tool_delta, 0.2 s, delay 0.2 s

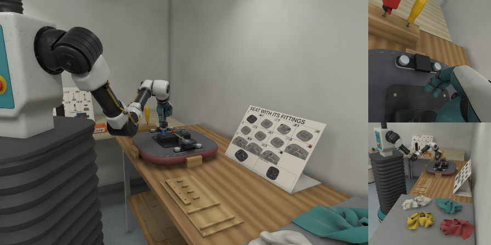R -115 327 1227, 0 100 0, 7 0 100, 68, tips 13 -1 124, 24 81 125, 6 81 125, -10 41 66, -21 39 60. Base. Camera 473, 0 26 97, 100 -2 0

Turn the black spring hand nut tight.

R498533500500500500483t506517500i500501500m500501500r500500499l500500500 B500500500
